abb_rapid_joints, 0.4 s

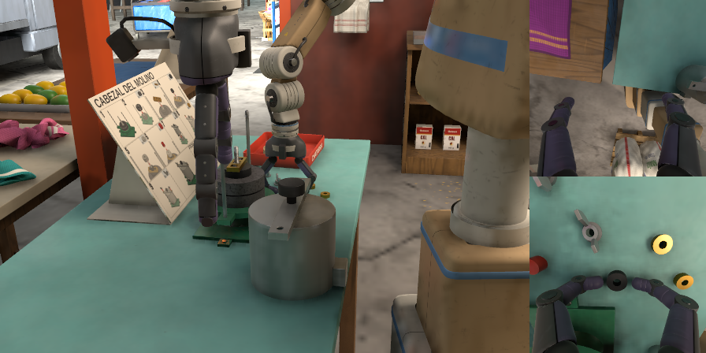R joints 71 48 -120 84 -44 -9 -43, 328 -398 -2, 0 0 -100, -98 19 0, 37, tips 0 -27 130, 0 26 130. L joints 121 44 -114 101 -84 21 -126, 392 338 329, 0 0 -100, 0 -100 0, 126, tips 0 75 146, 0 -74 147. Torso joints 602. Base. Camera 327 846 522, 4 -93 -36, -100 -3 -3
T_ROB_R: MoveAbsJ [70.6,48.3,-120.5,84.0,-43.7,-8.7,-43.0], vmax, fine, tool0;
T_ROB_R: g_MoveTo 37.2;
T_ROB_R: Set_thumb [0.0,-27.4,129.6];
T_ROB_R: Set_index [0.0,26.4,130.1];
T_ROB_L: MoveAbsJ [120.9,43.7,-114.1,101.0,-83.7,20.8,-126.1], vmax, fine, tool0;
T_ROB_L: g_MoveTo 126.1;
T_ROB_L: Set_thumb [0.0,74.6,146.0];
T_ROB_L: Set_index [0.0,-74.0,146.6];
Set_torso [601.6];
Set_base [0.0,0.0,0.0];

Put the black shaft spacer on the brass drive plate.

T_ROB_R: MoveAbsJ [70.6,48.3,-120.5,84.0,-43.6,-8.7,-43.1], vmax, fine, tool0;
T_ROB_R: g_MoveTo 27.3;
T_ROB_R: Set_thumb [0.0,-22.4,129.6];
T_ROB_R: Set_index [0.0,21.3,130.2];
